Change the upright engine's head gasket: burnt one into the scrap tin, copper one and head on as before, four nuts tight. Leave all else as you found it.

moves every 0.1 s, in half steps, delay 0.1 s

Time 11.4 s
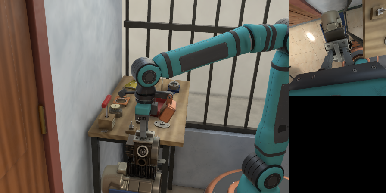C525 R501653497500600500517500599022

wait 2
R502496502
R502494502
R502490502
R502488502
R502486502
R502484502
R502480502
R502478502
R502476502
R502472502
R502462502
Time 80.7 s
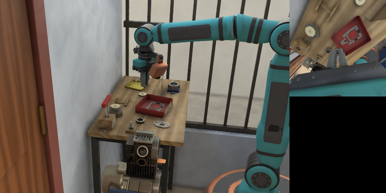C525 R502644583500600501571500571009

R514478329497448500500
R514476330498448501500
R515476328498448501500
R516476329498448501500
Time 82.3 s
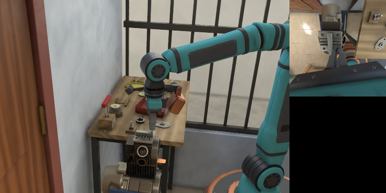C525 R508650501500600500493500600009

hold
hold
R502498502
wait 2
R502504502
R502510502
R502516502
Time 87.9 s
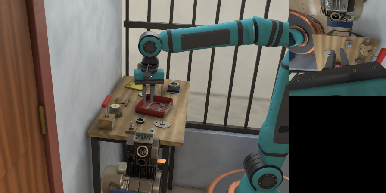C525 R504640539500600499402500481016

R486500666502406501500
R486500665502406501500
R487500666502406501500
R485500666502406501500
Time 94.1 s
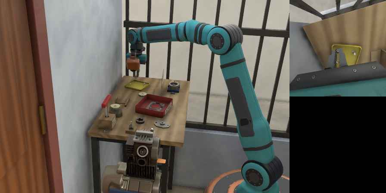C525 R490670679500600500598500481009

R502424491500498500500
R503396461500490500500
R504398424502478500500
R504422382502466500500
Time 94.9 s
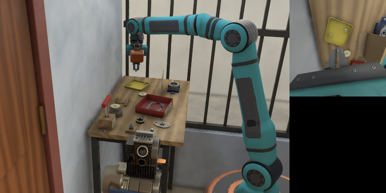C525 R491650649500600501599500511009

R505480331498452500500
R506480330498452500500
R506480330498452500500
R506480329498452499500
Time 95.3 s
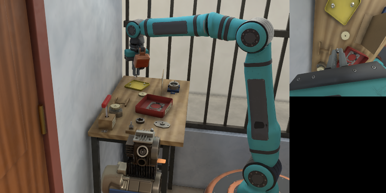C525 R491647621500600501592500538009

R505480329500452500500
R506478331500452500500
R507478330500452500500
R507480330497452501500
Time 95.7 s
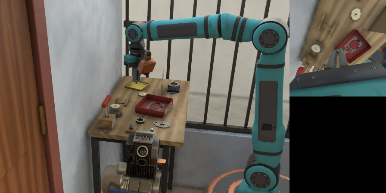C525 R492644597500600501581499559009

R504480330497452500500
R505480331497452500500
R504480330499452499500
R504480330499452498500
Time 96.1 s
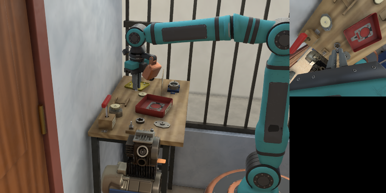C525 R493641569500600501561500579009

R505480329498452501500
R505480330498452501500
R505480330498452501500
R506478331497450499500
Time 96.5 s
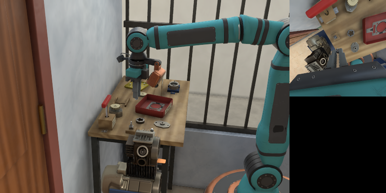C525 R493639541500600501537499593009

R505480330497450499500
R504480331498452501500
R503484334498452500500
R504510346498456500500
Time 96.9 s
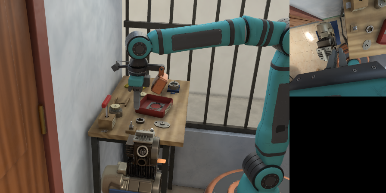C525 R494635509500600501506499600009

R503540368498462500500
R502570412498476500500
R501582454498488500500
R501564486
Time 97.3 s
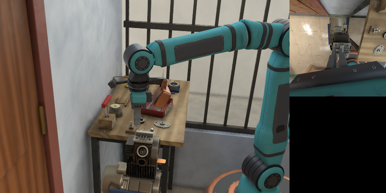C525 R494644492500600500489499599009

R500534498
hold
hold
hold
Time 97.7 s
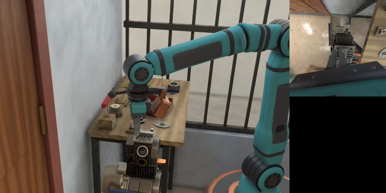C525 R494649491500600500489500599009

hold
R502498502
R502498504
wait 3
R502504502
R502512500
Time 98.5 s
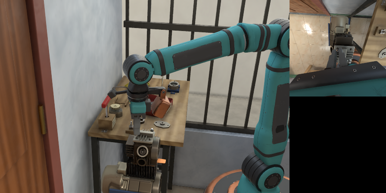C525 R494649492500600500489500599009

R502516500
R502514500
R502508502
R502508502500504500500
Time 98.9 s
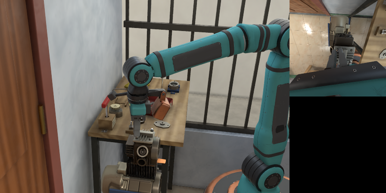C525 R494651492500600500489500599009

R502508502500526500500
R502508502500556500500
R502508500498592500500
R502508500498618500500
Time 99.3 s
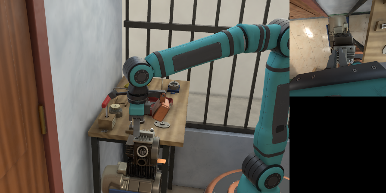C525 R494651492500600501507499600009

R502506500498634500500
R503502501500640500500
R501502502500642500500
R501502502500642500500
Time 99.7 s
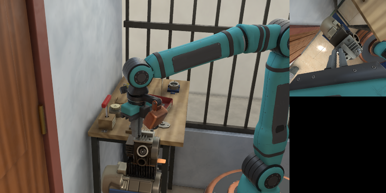C525 R494652492500600500573500568009

R502502501500642500500
R502502501499642502500
R501502502500642502500
R502502502500642500500
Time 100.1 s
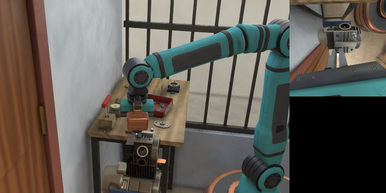C525 R494652492500600500600500493009

R502502502500642500500
R501502502500642500500
R501502502500642500500
R501502501500642500500
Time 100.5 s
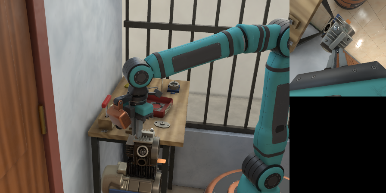C525 R494652492500600500555500417009

R502502501500642500500
R502502501502642501500
R502502502502642500500
R502502502502642500500
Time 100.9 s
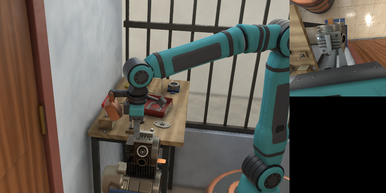C525 R494652492500600500487500401009

R502502501500642500500
R501502502500642500500
R501502502500642500500
R501502501500642500500
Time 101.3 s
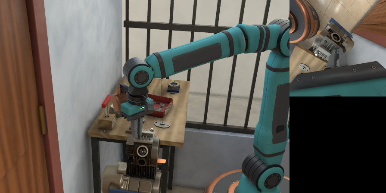C525 R494652492500600500414500450009

R502502501500642500500
R501502503500638500500
R502502502500624498500
R502502502500602498500
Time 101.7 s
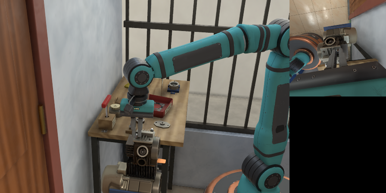C525 R494652492500600500403500526009

R502502501499566498500
hold
hold
hold
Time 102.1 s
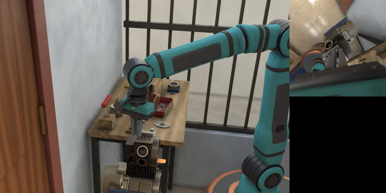C525 R494652492500600500415500552009

hold
R501502502500500500510
R501502502500500500507
hold
hold
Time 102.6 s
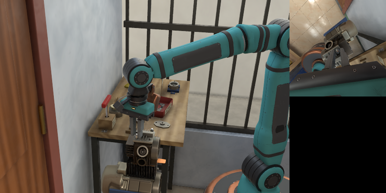C525 R494652492500600500415500552016

R502490503
R502462511500494500500
R501430525500484500500
R496422568500454500500
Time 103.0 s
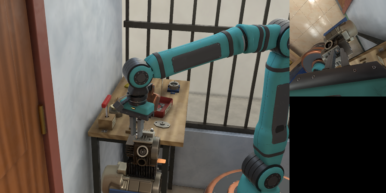C525 R494650493500600500414500551016

R496434613500424500500
R492462647500402500500
R491480656501394502500
R492494658500392502500
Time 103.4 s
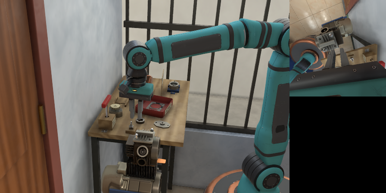C525 R493640507500600500402501519016

R492498656502392502500
R493500660502392500500
R492500662502390501500
R491502663502390501500
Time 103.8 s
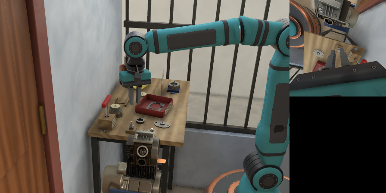C525 R491640533500600499409500458016

R491502665502388501500
R490502666501388501500
R489502665503388500500
R490500665503388501500
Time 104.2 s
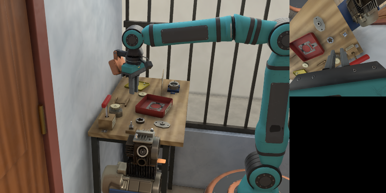C525 R489640563500600499459499409016

R490502665503388501500
R491502664502388500500
R492500664502388500500
R492500665502388500500
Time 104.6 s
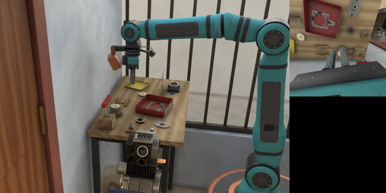C525 R487640591500600500523500403016

R491500665502386501500
R491500668502384501500
R490502669502382501500
R490502671500382500500
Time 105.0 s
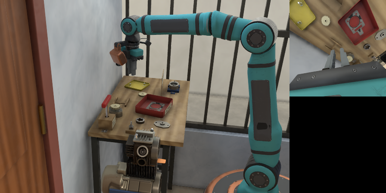C525 R486641615500600500572500431016

R490500669502382499500
R490506667502384499500
R490526660502388499500
R493558645502400500500
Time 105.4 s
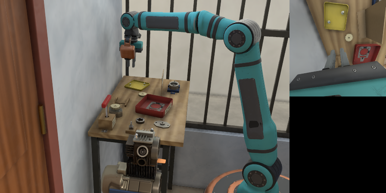C525 R484641643500600499600500491016

R494600608502424500500
R497630567502452500500
R499632527502476501500
R501614507
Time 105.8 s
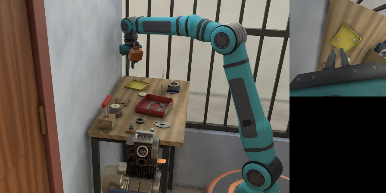C525 R483655664500600499592500539016

R503570499
hold
R501506498
hold
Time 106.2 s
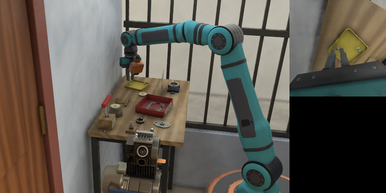C525 R483670665500600500591500542016

R501498498
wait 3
R502496496
R503496495
hold
hold
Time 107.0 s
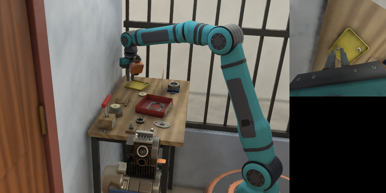C525 R482670665500600500591500542016

hold
R501510498500498500500
R501522498500496500500
R501532498
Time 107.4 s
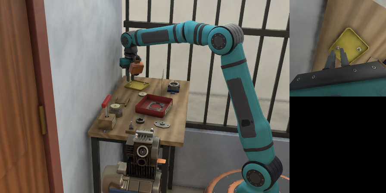C525 R482672665500600500590500543016

R503528499
R503518499
hold
hold
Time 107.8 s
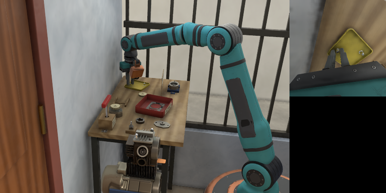C525 R483676665500600500590500544016

hold
R501496498500500500484
hold
hold
hold
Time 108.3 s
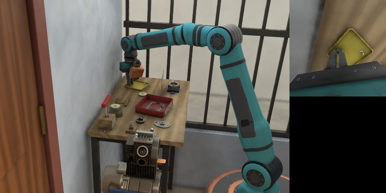C525 R482676665500600500590500544009

R503490499
R503476499
R503466499
R501458498
R501466498
